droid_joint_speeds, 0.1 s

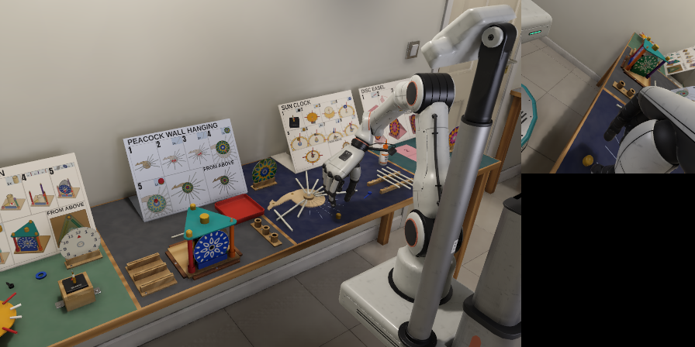R joints 27 22 107 9 87 -159, 496 -100 79, 0 0 -100, 0 100 0, 25, tips 21 34 177, 22 99 178, 9 62 105, -14 57 94, -30 55 85. Torso joints 463. Base. Camera -470 898 923, 73 -49 -48, -55 -84 2

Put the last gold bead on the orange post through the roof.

[-0.01, 0.07, 0.02, 0.06, -0.10, -0.01, 0.82, 0.000, 0.000, 0.000, 0.000, 0.000, 0.000, 0.000, 0.000, 0.000, 0.000, 0.000, 0.000, 0.000, 0.000, 0.000, -0.001, 0.000, 0.000, 0.00]
